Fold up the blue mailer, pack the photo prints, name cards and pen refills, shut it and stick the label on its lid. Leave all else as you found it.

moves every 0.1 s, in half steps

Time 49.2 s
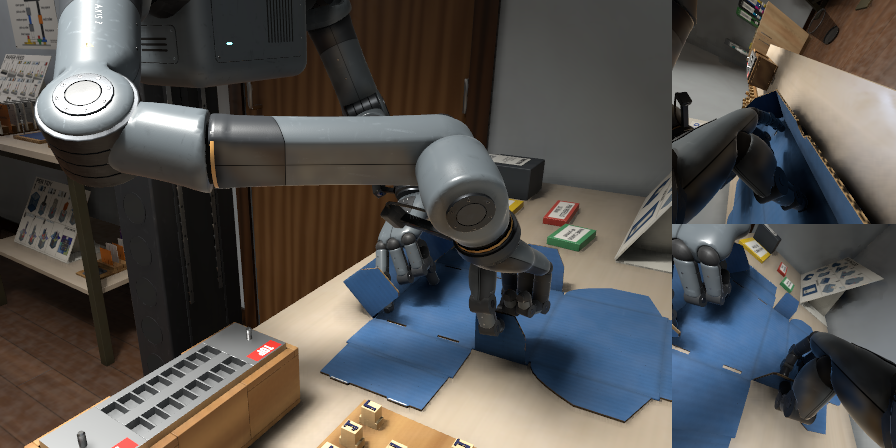C520 R548586384507600495574498567000t517536608i524551609m506543571r487540566e440527378 L527592422532591472559504581064t515506623i529395622m506456575r487460567e516549541

R476502514482500473500i499483487m500500497r500500497 Lt509491502i498526504
R474502515480500470500t505518490i499483487m500500497r500500497 Li497527503
R472504516480500470500t505518491m500500497r500500497 Li497528503
R472506516480500470500t505517491m500500497r500500497 Lt508490501i498528502
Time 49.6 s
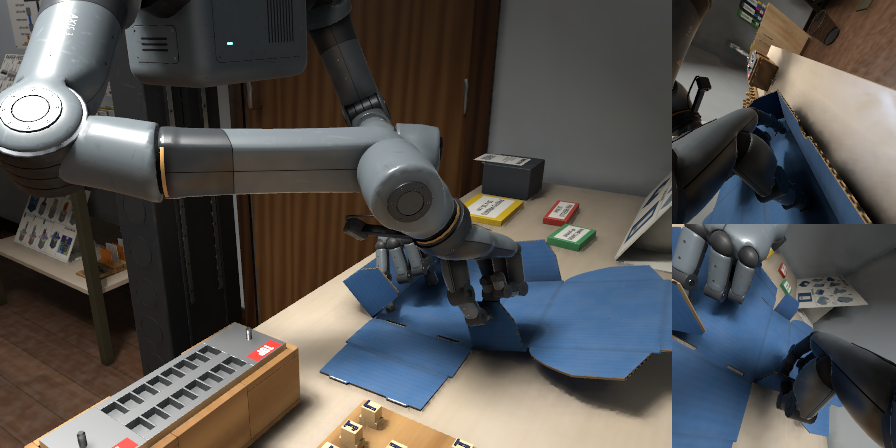C520 R544584387531593480573490568000t516537607i524551609m506544567r487540561e426530380 L527592422531591472559505581062t517506623i529400624m506456575r487460567e516549541

R472508519486500480500 Li497528502
R472512519i499482486m500501498r500501497
R473516518 Lt506492502i498526501
R473518518
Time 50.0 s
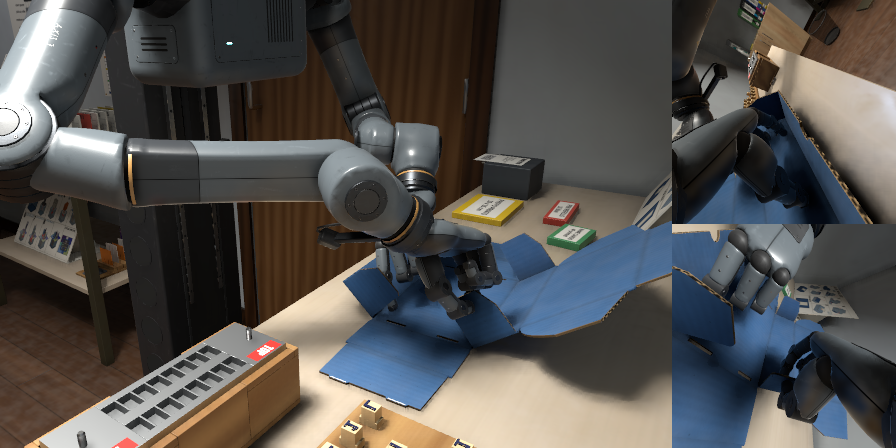C520 R540584390540588474572487568000t515538607i524551609m506545564r487541558e417532383 L527592421531591472559505581057t518504623i528404625m506456575r487460567e516549541

R473522518i499482485r500501499 Lt505492502
R475526517
R477528513 Lt504492501
R481530511
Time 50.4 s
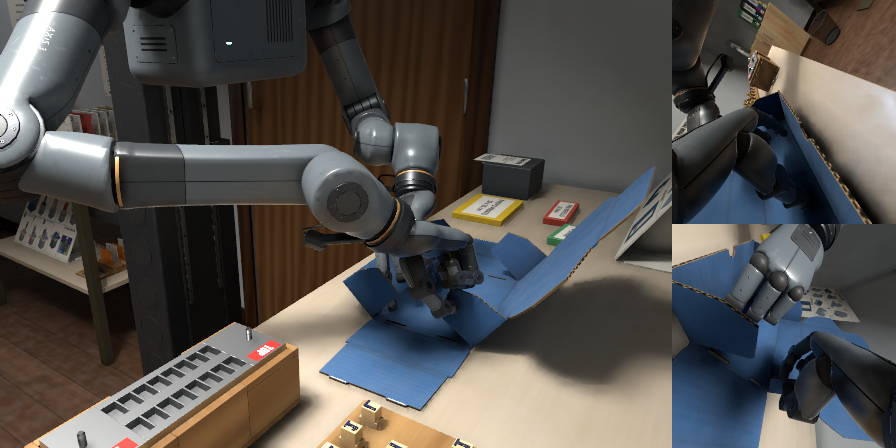C520 R535585393541587474572487568000t512537607i524549609m506546561r487542557e413533385 L526592421531591472559505581058t518505624i528405625m506456575r487460567e516549541

R485528506t510517490m500499502r500501499
hold
R496522500 Lt504491501i498523500
hold
Lt503491502
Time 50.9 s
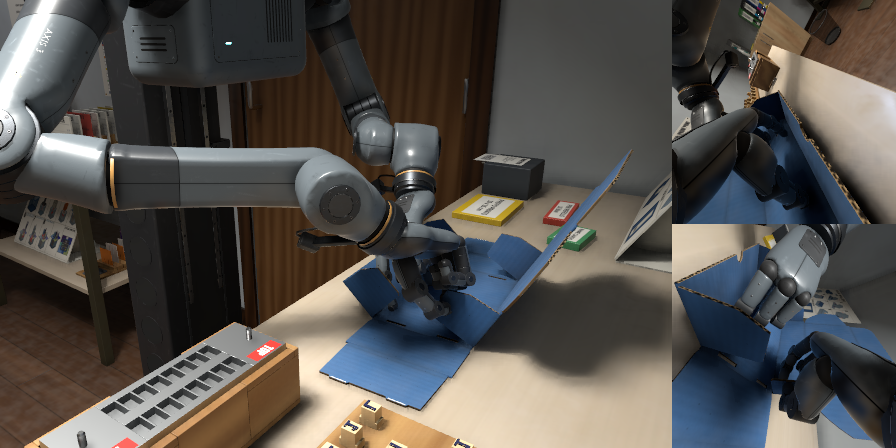C520 R534586394541587474572487568000t512537608i524549609m506545561r486543556e412533386 L526592421531591471559505581057t518505623i528405625m506456575r487460567e516549541

L514532513t503491502
L529508534514494501500
Rt511518488i499484486 L548474555516490504500i498520500e514488529
R497520499 L558442552517488513500t499500500i499512500e527482519
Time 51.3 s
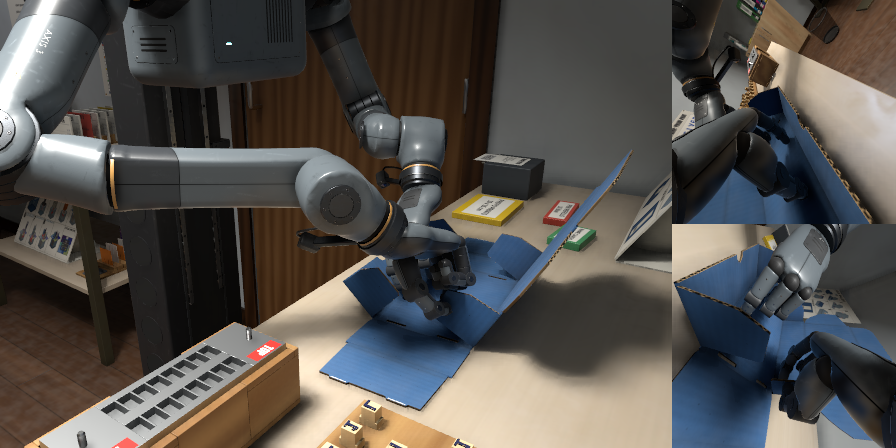C520 R534586394541587474572487568000t512537608i524549609m506545560r486543556e411534386 L529591426531592477556502583042t520497625i526421626m506456575r487460567e517548544

Rt508518489i499485487 L554416538517486522500t497505499i501489501
L545422546518490527500t497506499i502481500
L535438565517494525500t498505499i502482499
L522462587515500522500
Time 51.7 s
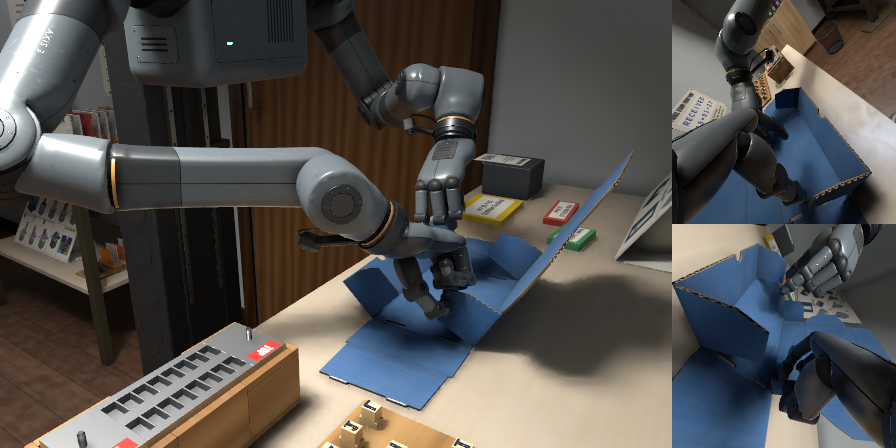C520 R534586394541587474572487568000t512536608i524548608m506545560r486543556e412533386 L540575439515598490549501587053t517502624i528409626m506456575r487460567e525543548

L510484601512504516500e495476567
L504516590509506511500e480484565
L502542568507504508500
L502536536506502506500
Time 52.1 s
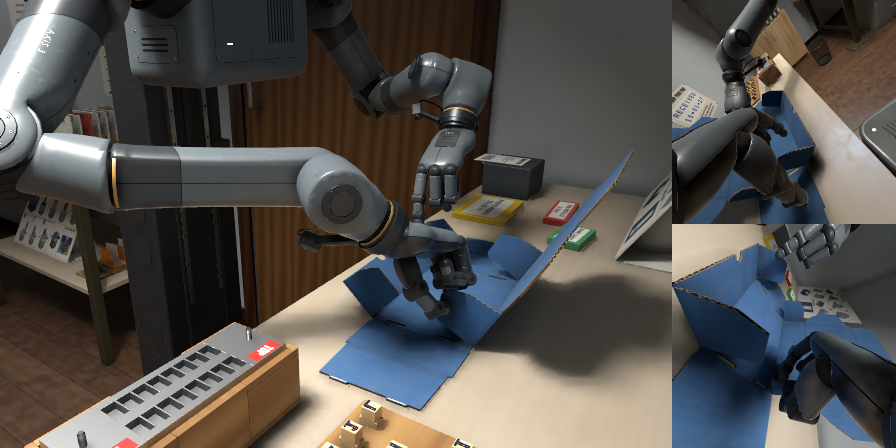C520 R534586394541587474572487568000t512536608i524548608m506545560r486543556e412534386 L541577458507600496551500586056t517503624i528405625m506456575r487460567e522539562

L503516512
hold
hold
R489530502 L497512499
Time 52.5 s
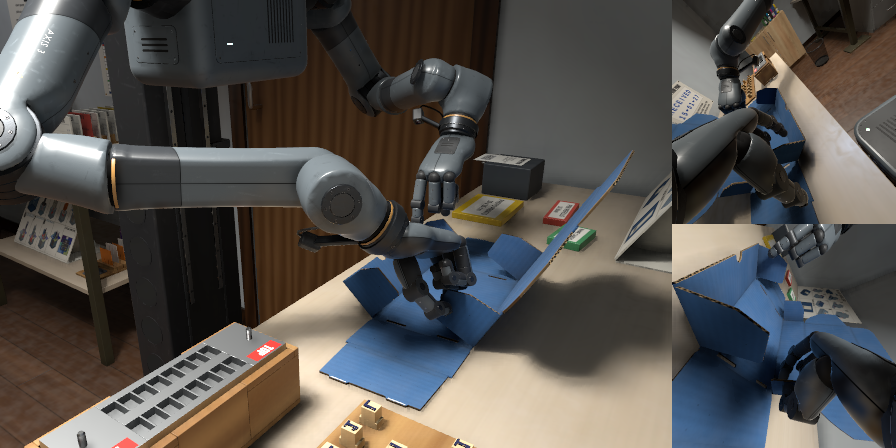C520 R534586394541587474572487568000t512536608i524548608m506545560r486543556e411534386 L541579460506600497552500586056t517503624i528405625m506456575r487460567e521538563

R483538503 L494524501
R483538503 L492530502
L496528500
L510520490
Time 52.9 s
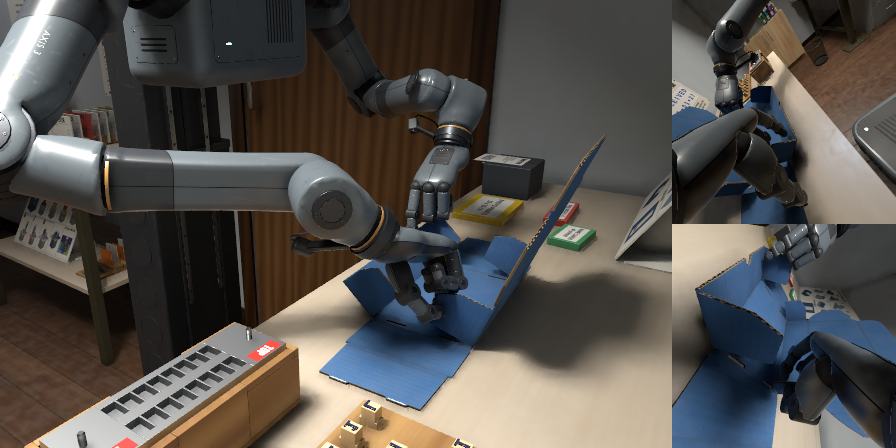C520 R532588395541587473572487568000t510536608i524547608m506545559r486543556e410534387 L539583461506600497552500586056t517503624i528405625m506456575r487460567e519539563

L527514482504500502500
L535516480505500504500m500500501
L536518482506500506500m500500502
L534522483506500506500
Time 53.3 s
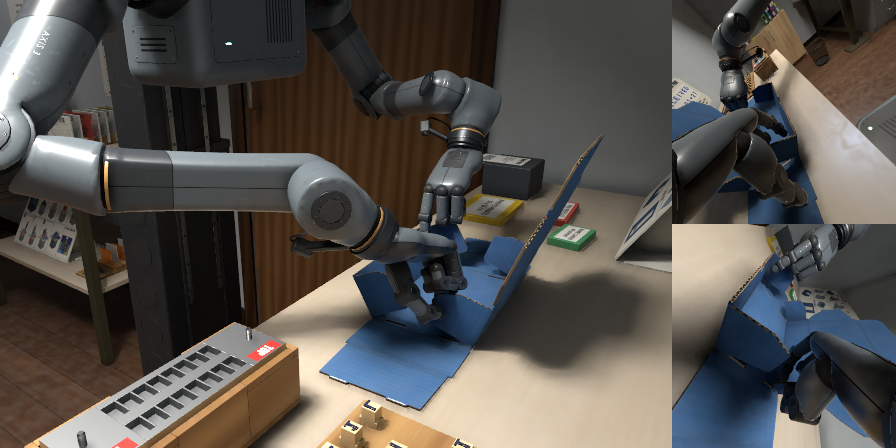C520 R532588395541587473572487568000t510536608i524547608m506545559r486543556e410534387 L544584457504600497552501585056t517503624i528405625m506456573r487460567e524539558

R499524498502500503500 L532524484506500506500m500500503
R500526500497500495500 L528528484507500508500
R500524500491500484500 L526530485508500507500
R500522500485500478500 L524532486507500505500
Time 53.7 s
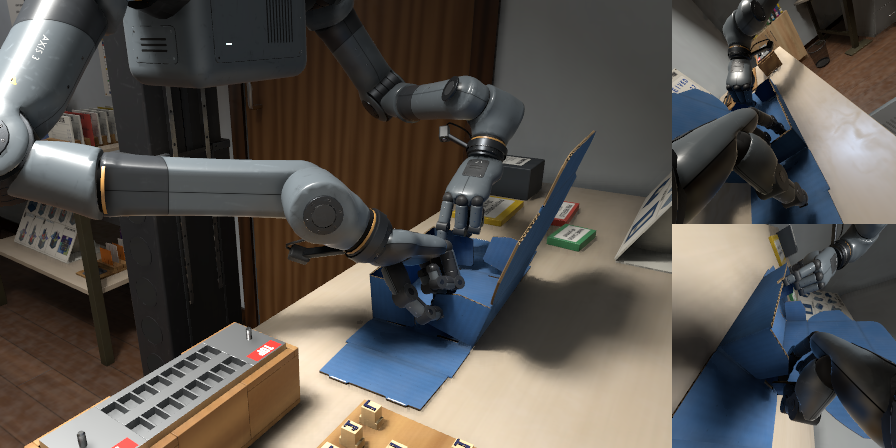C520 R532589396547582469571485569000t510536608i524547608m506545559r486543556e407536391 L550587453500600500552500586056t517503624i528405625m506457574r487460567e528540552

R504520500484500477500 L521532488506500506500m500499502
R503516501483500475500 L513526495
R502514499483500475500 L505522501
R502514499484500477500 Lm500499503
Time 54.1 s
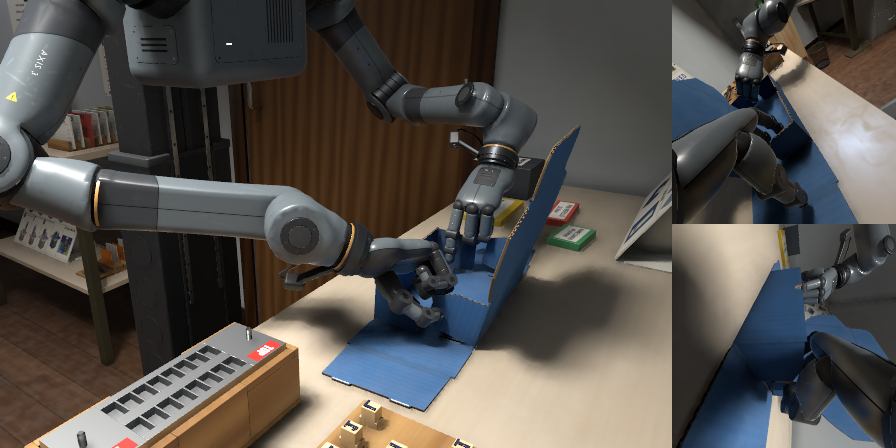C520 R532589396561569461568481571000t510536607i524547607m506545563r486543556e402541400 L552589451497600500552501585056t517503624i528405625m506456574r487460566e529540549

R502516499483500478500
R501518497483500478500i499486490
R500520496485500478500
R500520496490500487500 L503522501
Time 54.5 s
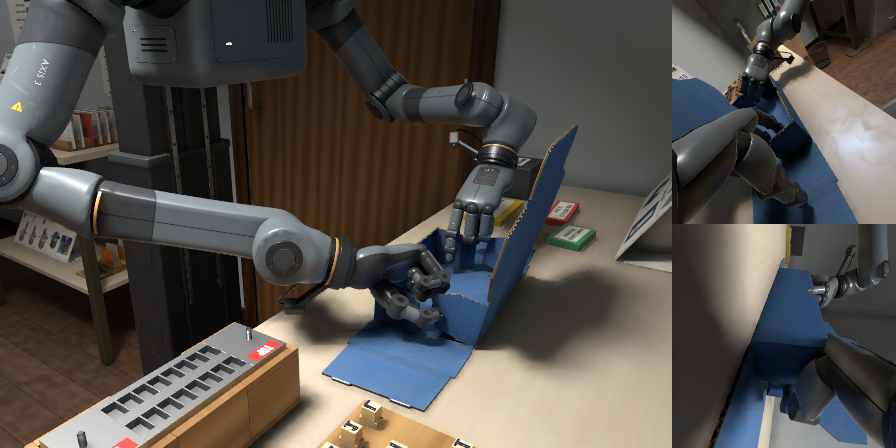C520 R533589396573551454563476574000t511536608i524547607m506545563r486543556e400544408 L552589451498600500552501586056t517503624i528405625m506456575r487460566e529540549

hold
hold
hold
L499476503t500498500i500502500m500500501
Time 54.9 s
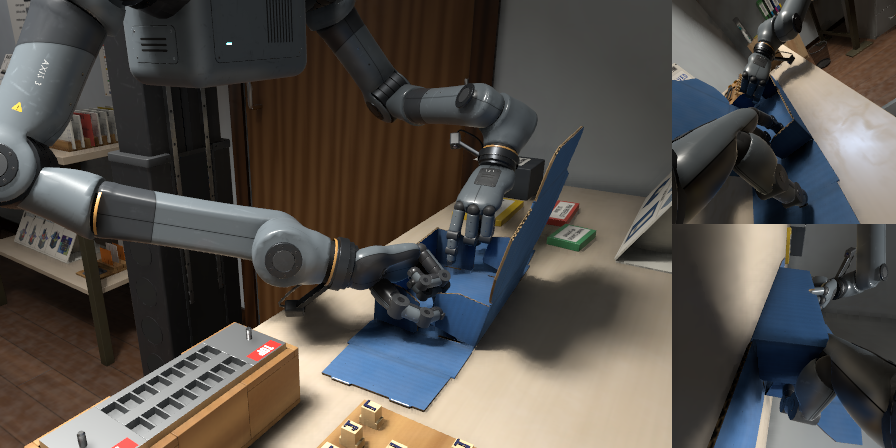C520 R533589396573551454563477574000t511536608i524548607m506545563r486543556e400544407 L553589451498600500552501586056t517503624i528405625m506456575r487460566e529540549

L501438506505500501500t500493498i500508496
L519426517498494501500t500490494i499511491m500500499
L536442535492488502500t500488488i499512486e494488534
L557472555486484504500t500488486i499511488
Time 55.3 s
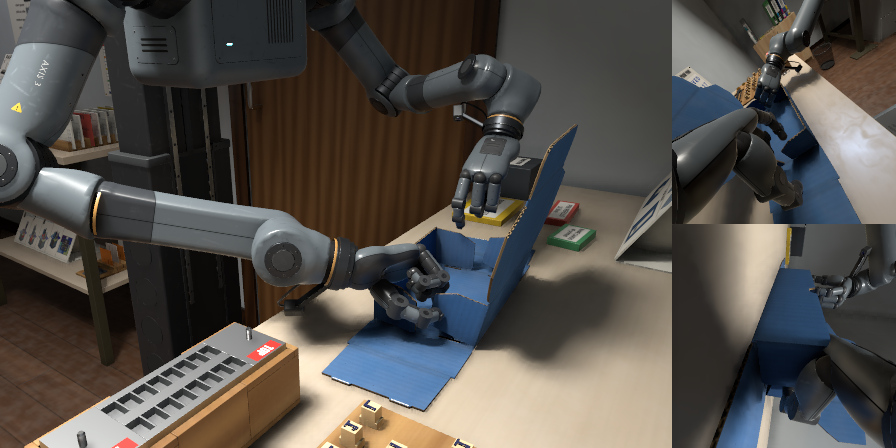C520 R533589396572551454563477574000t511536608i524548607m506545563r486543556e399544408 L555577455497600499549502587041t517494620i527416619m506456575r487460567e530537554

L567500565482480506500t500490490i499509493
L567530565482480506500i500503498
L559552554486484504500t500498498i500503499
L545574539t500499499
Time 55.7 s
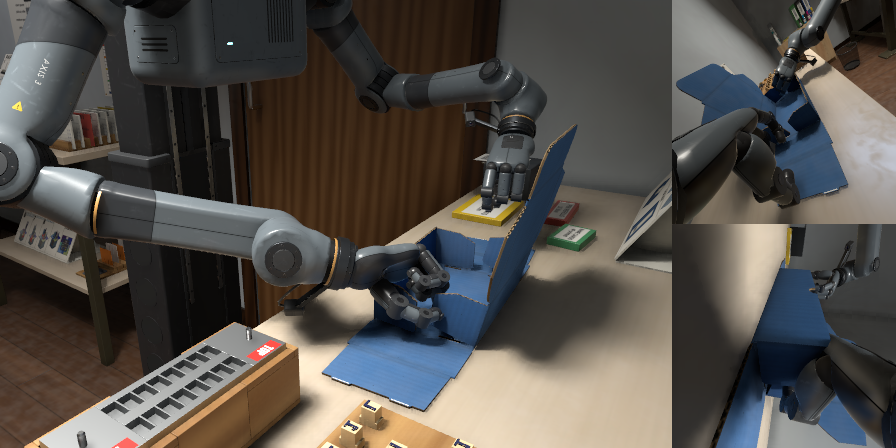C520 R533589396572551454563477574000t511536608i524548607m506545563r486543556e399544407 L569581469494599485535516592024t517482608i526426609m506456575r487460567e524537562

L530582524498498501500t500496499i499505499m500500498r500500499
L515558510t500499500i500501500m500501500r500501500
L505522501t500496499i500504499m500501499r500500499
Lt500500501i500498500m500500501r500500501
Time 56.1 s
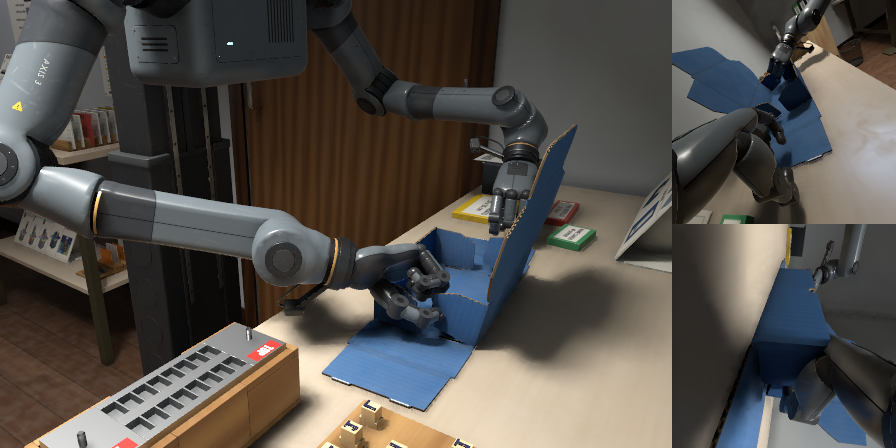C520 R533589396572551454563477574000t511536608i524548607m506545563r486543556e399544408 L573592472494598484534517592020t517479607i526430608m506457574r487460566e523538561

Li500498501
L502502496
Lt500501500
R500522493495502496500
R504524491496500498500
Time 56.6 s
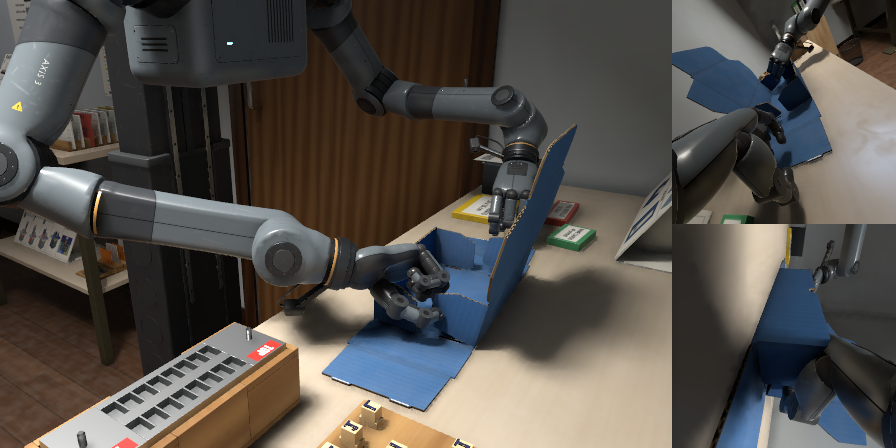C520 R533589396572552454563477574000t511536608i524548607m506545563r486543556e399544408 L573592472494599484534517592021t517480608i526428609m506456575r487460567e523538561

R504526491497500499500
R502526492498500501500
R502528492499500503500
R502528492499502503500
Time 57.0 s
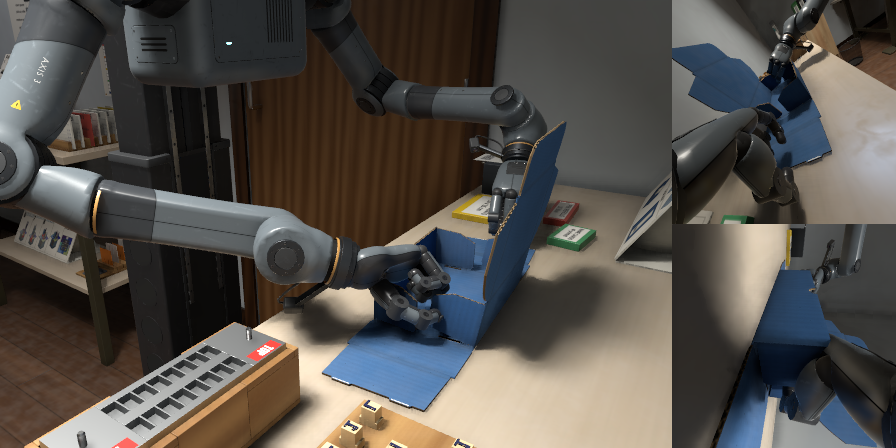C520 R533590397571555456564478574000t511536607i524548608m506545563r486543556e400543406 L573592472494599484534517592021t517480608i526428609m506456575r487460567e523538561

R499528491
hold
hold
R502526492 L503520494508498498500
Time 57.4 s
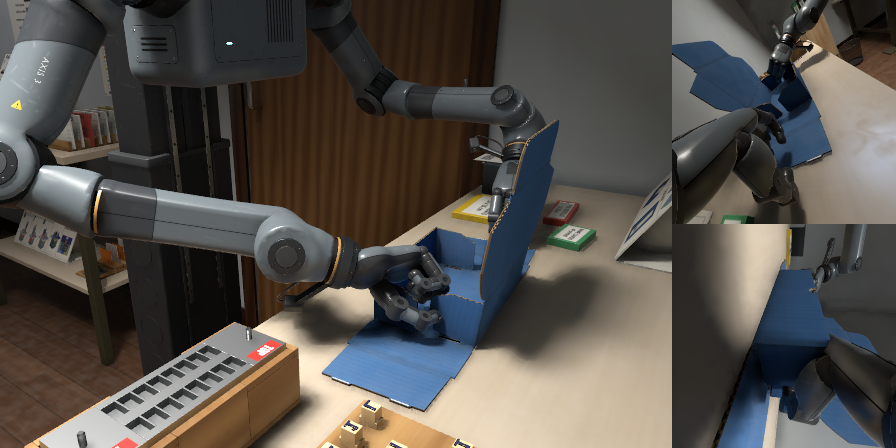C520 R533591397570556455564478573000t512536607i524548608m506545563r486543556e400543406 L573592472494599484534517592021t517480608i526428609m506456575r487460567e523538561

L501536490514498496500
L501534490
L501524490
L496514486500498500500
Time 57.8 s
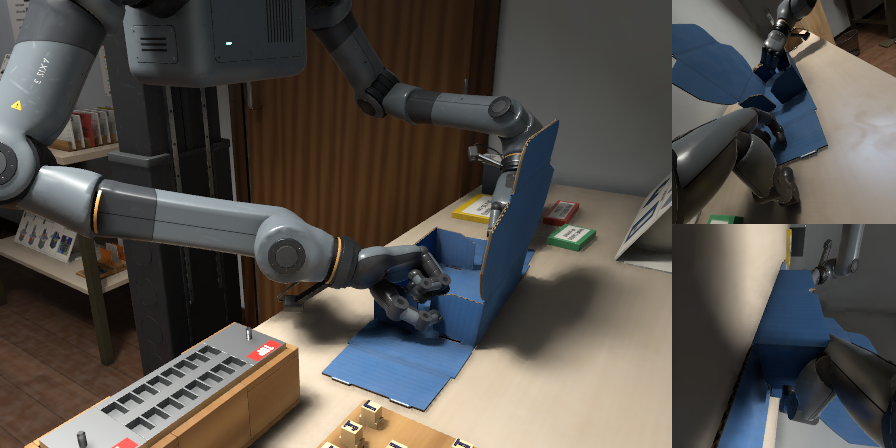C520 R533591397570556455564478573000t512536607i524548608m506545563r486543556e400543406 L572598471496599490534511594021t517480608i526428609m506456575r487460567e524539559

L491510480
L487510477
L490510478
hold
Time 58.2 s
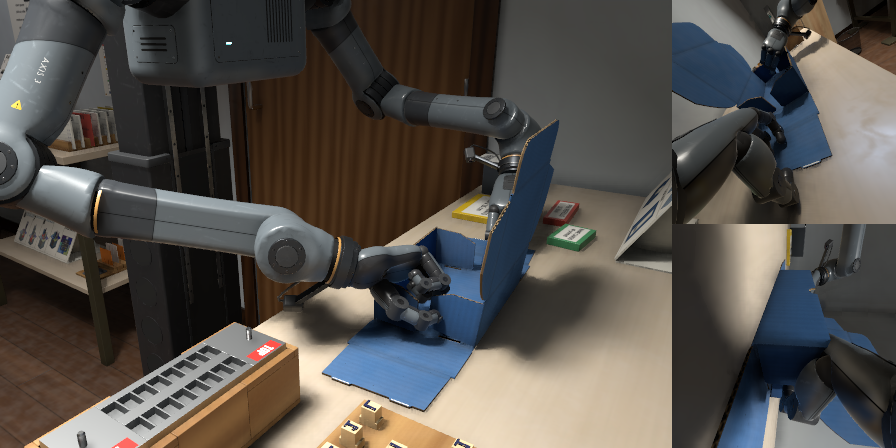C520 R533591397570556455564478573000t512536607i524548608m506545563r486543556e400543406 L571598468497600491533510594023t517481608i526428609m506456575r487460567e524540558

L496508489
R501526490498500497500 L499500494495500503500t500498500
L501490497490500506500
L502480496483500507500t501497499
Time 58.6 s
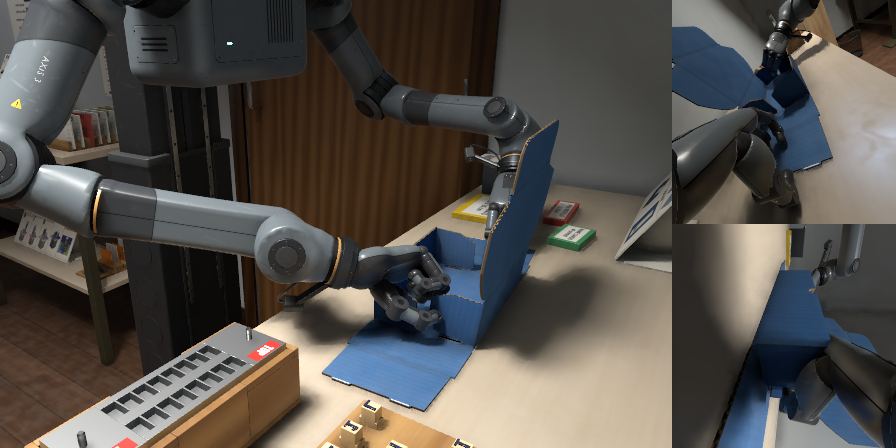C520 R533591397570556456564478574000t512536607i524548608m506545563r486543556e400543405 L570596468496599487533514593023t516482608i526428609m506456575r487460567e523540558

L500472496477500509500
L499468494475500510500t502496499
L498468492474500511500
L497466488474502511500
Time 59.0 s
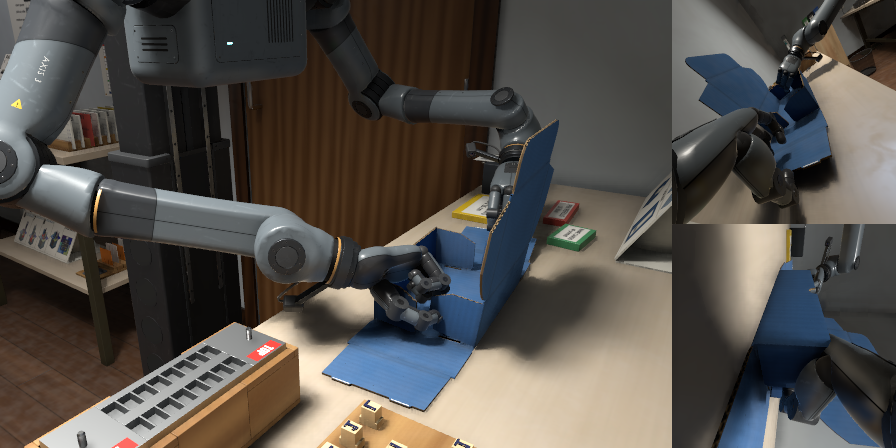C520 R533591397570556456564478573000t512536607i524548608m506545563r486543556e400543406 L570590468490595470532531590023t517482608i526428609m506456575r487460567e521540560

L495464484474502511500t502495499
L493462483472500512500
L491462480474500511500t501495499
L482460469477500509500t501496499
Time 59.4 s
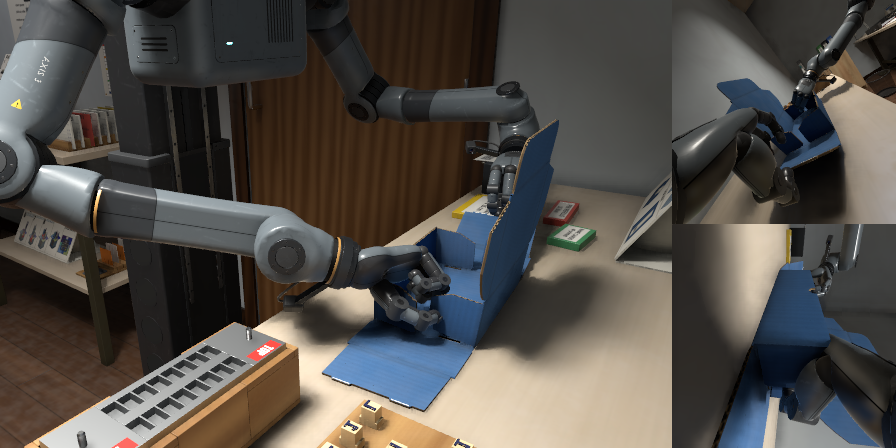C520 R533591397570556456564478573000t512536607i524548608m506545563r486543556e400543406 L568581465483587453529550581021t517480607i526428609m506456575r487460567e518542559

L476462458483500507500
L474466450490500506500
L472472447495500503500
L470482444
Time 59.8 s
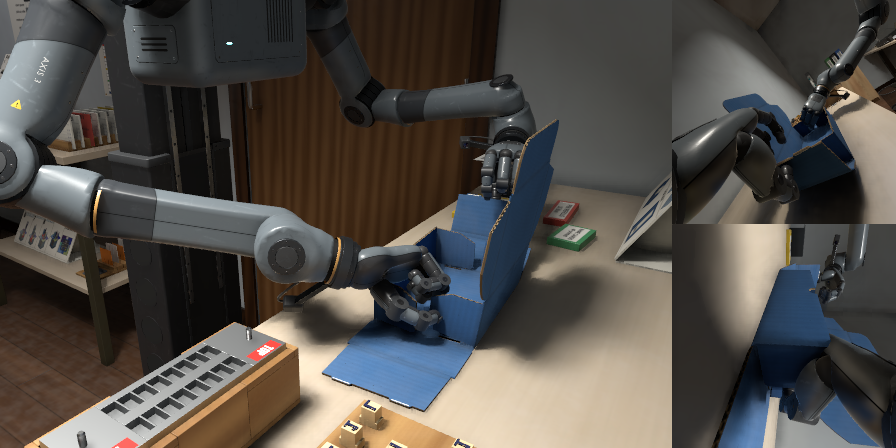C520 R533591397570556456564478573000t512536607i524548608m506545563r486543556e400543406 L563573456481582446527558577019t518478607i526428609m506456575r487460567e516544557

L466494441t500499500
L469502442
L471510445t500500501
L474514450t500501501
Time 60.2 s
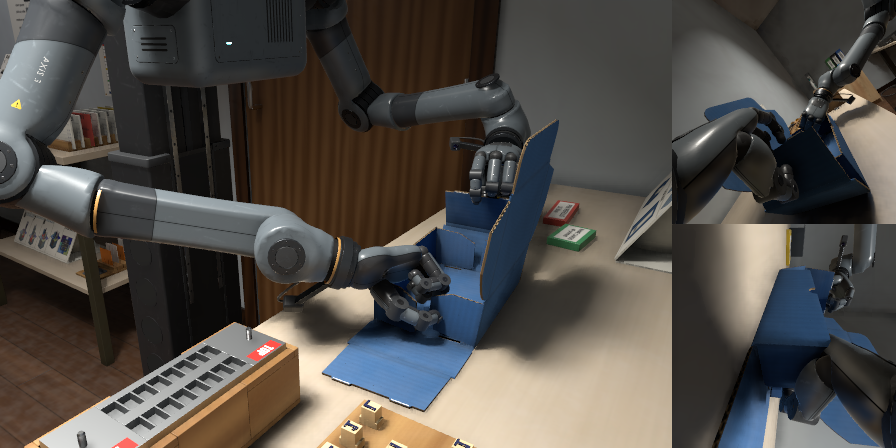C520 R533591397570556456564478573000t512536607i524548608m506545563r486543556e400543406 L555571445481581445527558577019t518477607i526428609m506456575r487460567e515546553

L478514457
L489510474t499502501
L499500491m500501500
R502526492 L501464509508494498500t499502501
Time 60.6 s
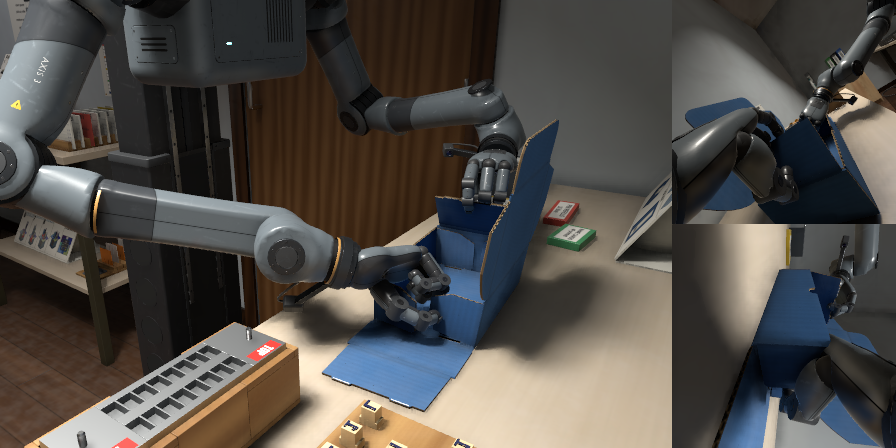C520 R533591397570556456564478573000t512536607i524548608m506545563r486543556e400543406 L552572440481581445527558577020t517479608i526428609m506456575r487460567e515547551

L502430527516486495500
L513436550519482496500t500501500
L529464566517480497500
L542494577517480497500m500499500e480482549
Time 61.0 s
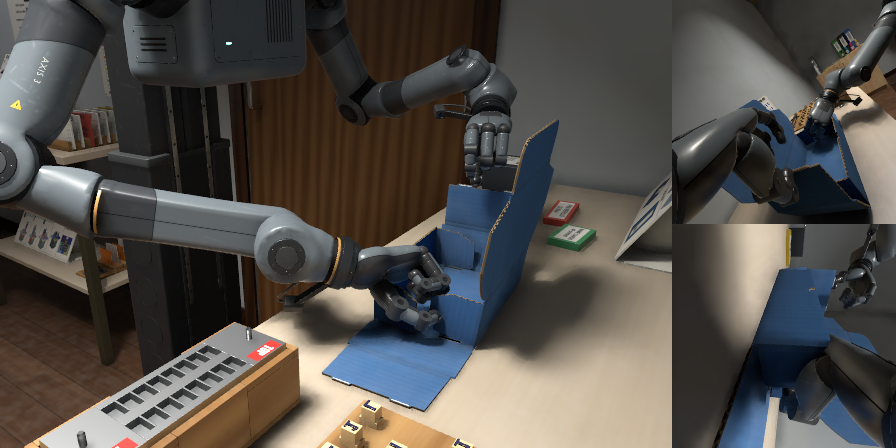C520 R533591397570556456564478573000t512536607i524548608m506545563r486543556e400543406 L554561449489587452520549585021t517480608i526428609m506457575r487460567e514543562

L550512582515482498500
L551524581513482499500
L550530579513482499500
L546544575512484500500
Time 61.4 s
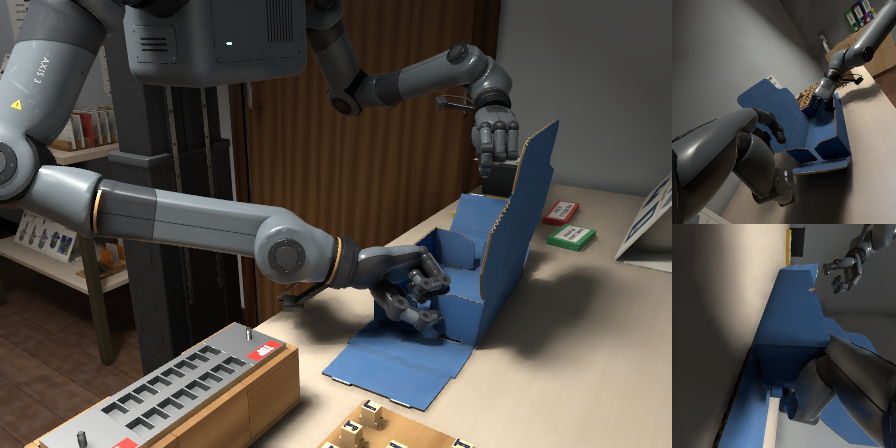C520 R533591397570556456564478573000t512536607i524548608m506545563r486543556e400543406 L563563467496592461508540591022t517480608i526428609m506456575r487460567e509539571

L543558570509486499500
L540568562506486499500
L535570553504488500500
L522548531503492501500
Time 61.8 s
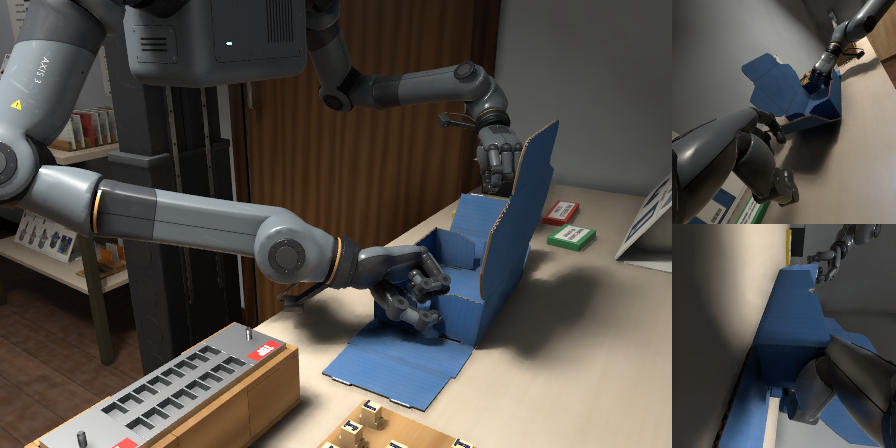C520 R533591397570556456564478573000t512536607i524548608m506545563r486543556e400543406 L572576483501594466498534594022t517480608i526428609m506456575r487460567e503538575

L509518508
hold
hold
hold
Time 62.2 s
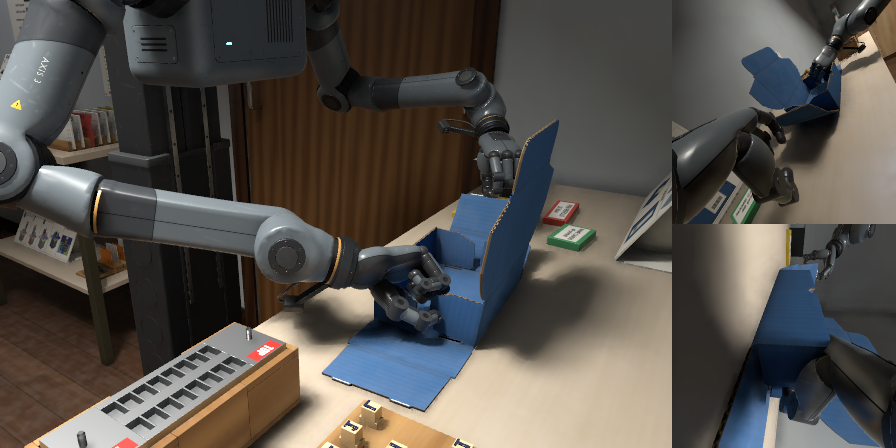C520 R533591397570556456564478573000t512536607i524548608m506545563r486543556e400543406 L573580486501594466496534594022t517480608i526428609m506456575r487460567e503538575

hold
L506502494
L506504494
L506504494
hold
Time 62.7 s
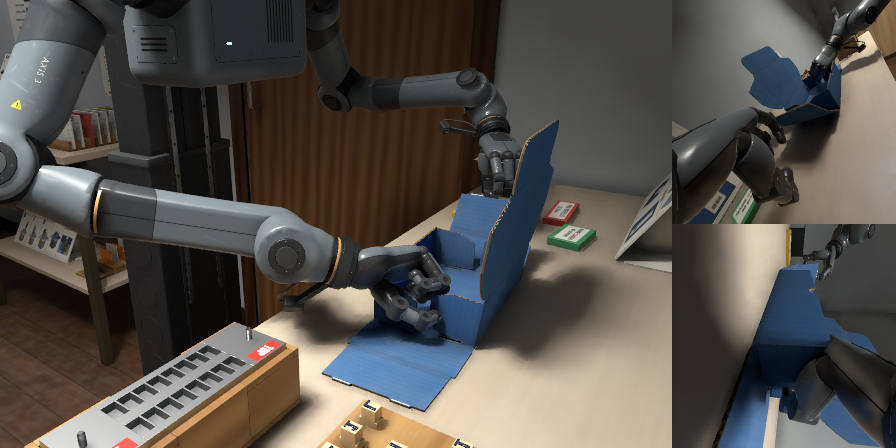C520 R533591397570556456564478573000t512536607i524548608m506545563r486543556e400543406 L574580486501594466496534594022t517480608i526428609m506456575r487460567e503538575

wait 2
Li500499501
Lt500504507i500493509
Lt500515514i502481515
Lt500526513i502476512
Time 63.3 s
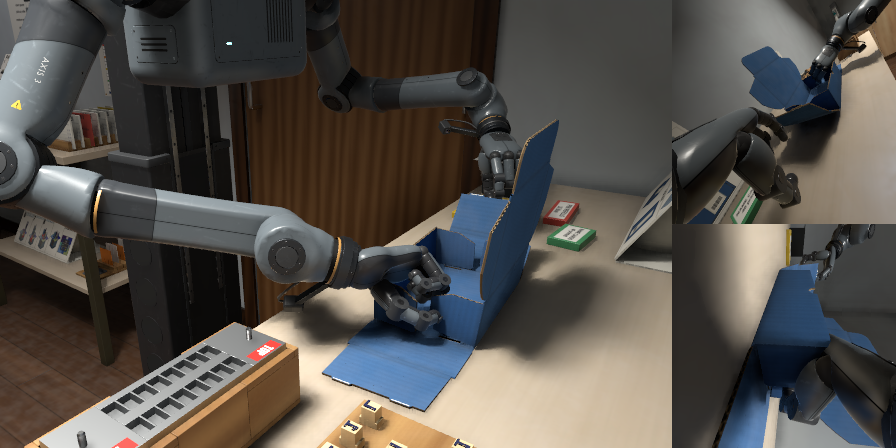C520 R533591397570556456564478573000t512536607i524548608m506545563r486543556e400543406 L574580486501594466496534594039t517490619i527413623m506456575r487460567e503538574

Lt500527506i502477504
hold
hold
hold
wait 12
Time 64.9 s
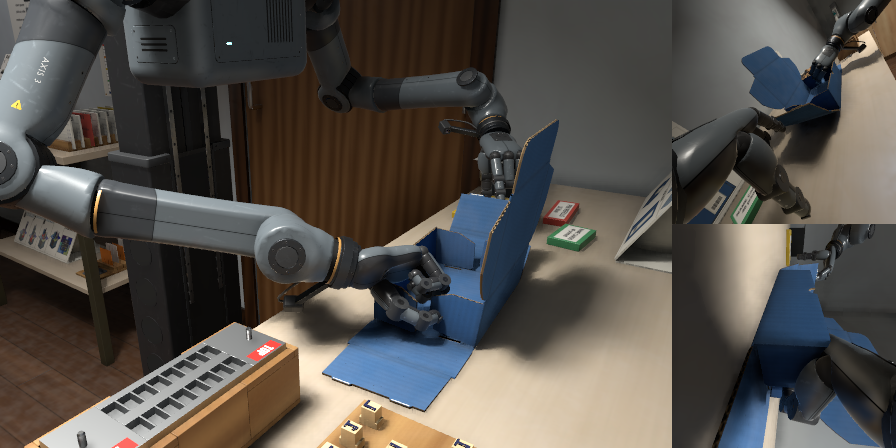C520 R533591397570556456564478573000t512536607i524548608m506545563r486543556e400543406 L574580486501594466496534594071t517512622i529395624m506456575r487460567e503538574

L501518486496500500500t500493502i499505501
L496532472488500500500t500487502i499511501
L485528453484500500500t500483502i498514501
L475514441484498500500t500488500i499512500
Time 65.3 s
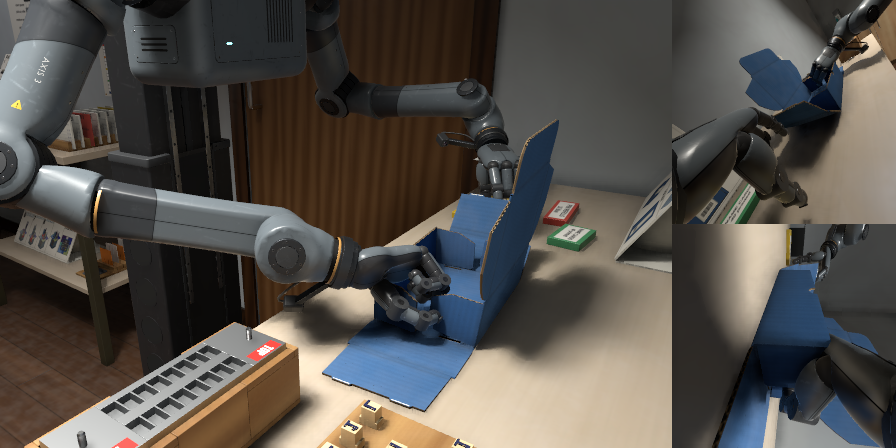C520 R533591397570556456564478573000t512536607i524548608m506545563r486543556e400543406 L572584480501591459496541591052t517500624i528406625m506456575r487460567e501541571

L474492443486500499500t500491500i499511500
L480476456490500499500t500490500i499511500
L482474460491500501500t500498500i500501500
L482476457491500501500t500489499i499508499m500500498r500500498
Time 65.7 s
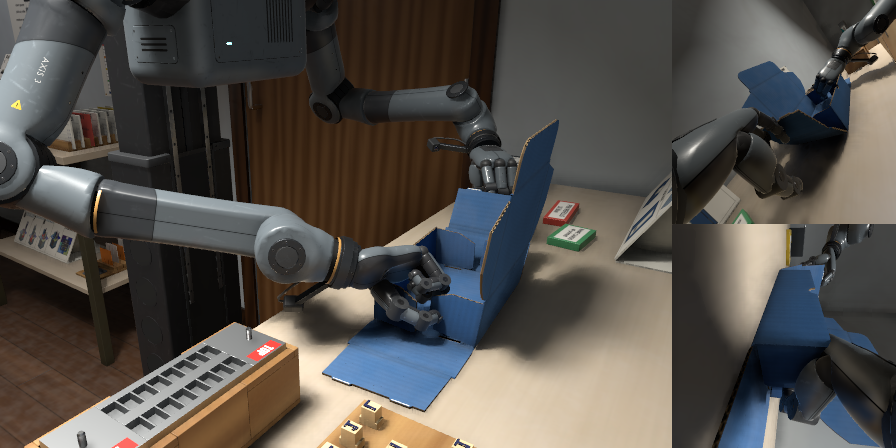C520 R533591397570556456564478573000t512536607i524548608m506545563r486543556e400543406 L566580470502587451496549587035t517489624i527419625m506456575r487460567e498543568

L481478455491500501500t501476496i498521496m500500497r500500497
L480482454493500500500t503463491i497534491m500500497r500500497
L479488452493500500500t503468490i497530489m500500497r500500497
L479492452493500500500t499517503i502482504m500500503r500500502
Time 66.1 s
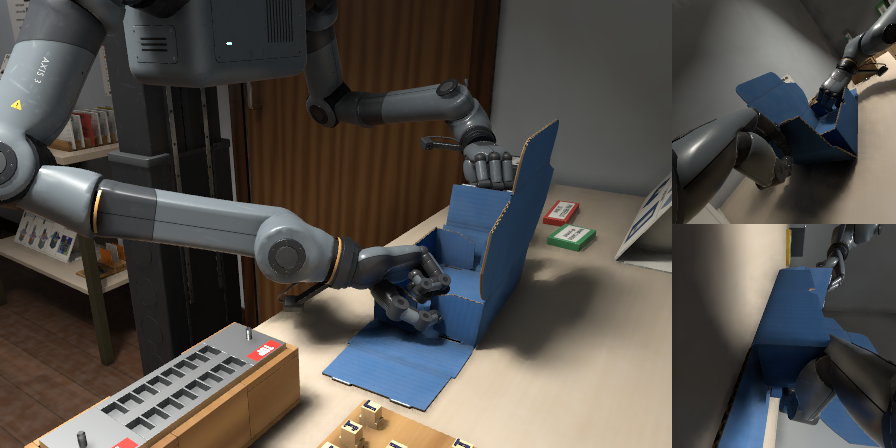C520 R533591397570556456564478573000t512536607i524548608m506545563r486543556e400543406 L561575461503584446496554584000t518458618i524448618m506456571r487460564e497545565

L479494452491500501500i503469507
L479498452491500501500i503467505e485514474
L481504455491500501500i502481501
L483512459493500500500i501490500
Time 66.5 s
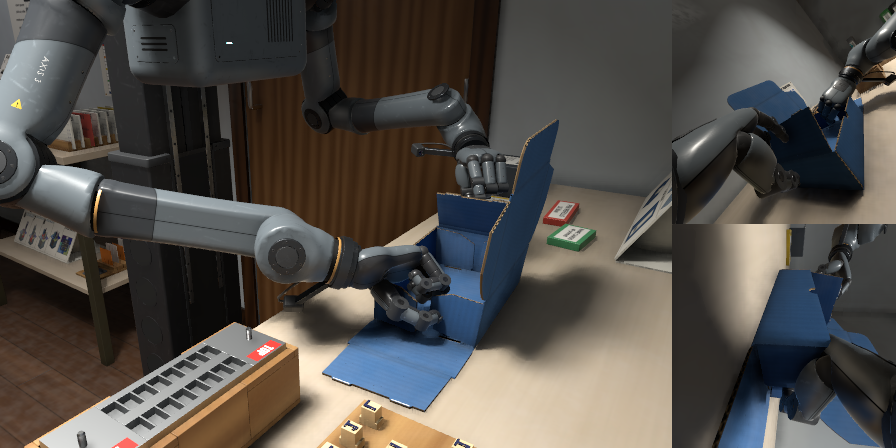C520 R533591397570556456564478573000t512536607i524548608m506545563r486543556e400543406 L556574451503580440496560580031t517483623i527414625m506456575r487460566e494548561

L486518464496500500500i500496500
L489524469i500501500
L492528474i500504500
L495530480i499506500
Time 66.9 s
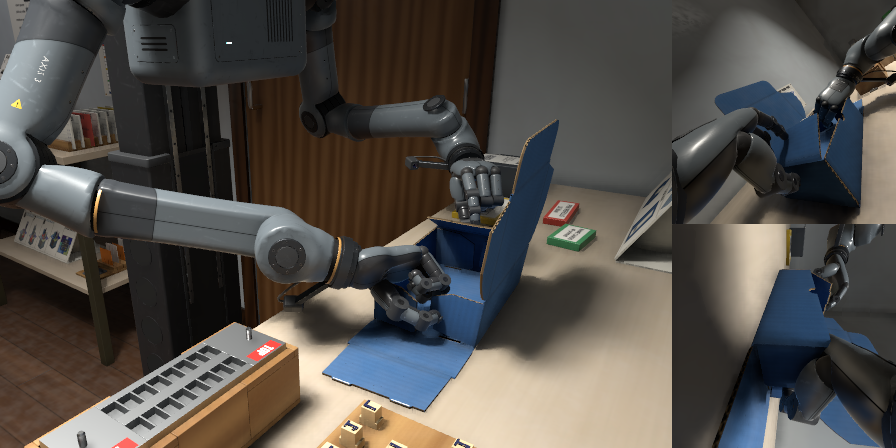C520 R533591397570556456564478573000t512536607i524548608m506545563r486543556e400543406 L553577446502579438496562579033t517484623i527412625m506456575r487460566e493550557

L497530490503506501500i499507500
L496526498507512500500i499508499
L497524499512516500500t501495500i500504500m500500499
L500524496516516500500i500503500m500500498r500500499
